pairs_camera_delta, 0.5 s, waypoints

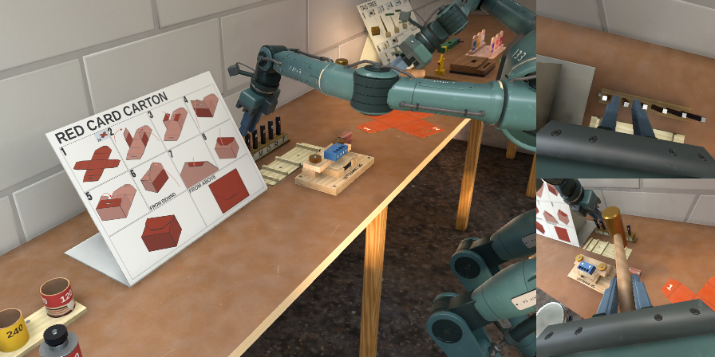R 302 -263 1363, -71 61 35, 3 -47 88, 23. L -53 -127 1350, -32 72 61, 58 -36 73, 22. Base. Camera 613, -4 -88 -47

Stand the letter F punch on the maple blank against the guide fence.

R: position x=+0 y=-3 z=-2 rotation rx=+0.1 ry=-0.6 rz=+1.2 grip=-23 | L: position x=+2 y=+17 z=+11 rotation rx=+0.5 ry=+0.1 rz=-0.2 | base forward=+0 left=+0 turn_left=+0.0
